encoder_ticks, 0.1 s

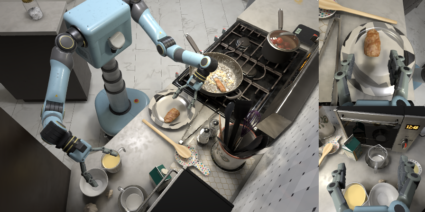R joints 56 50 80 62 -78 162, 659 -532 206, 84 17 -52, 21 -98 2, 104. L joints 72 -12 47 42 -105 120, 641 -42 73, -8 -71 -70, -99 -1 12, 74. Torso joints 356. Camera 965 -594 1036, -35 41 -85, 76 65 0
2687,2619,2956,2749,1160,3893,104,2865,1911,2586,2529,848,3409,74,356

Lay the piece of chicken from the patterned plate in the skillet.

2687,2619,2956,2749,1160,3893,104,2865,1911,2586,2529,848,3409,74,356
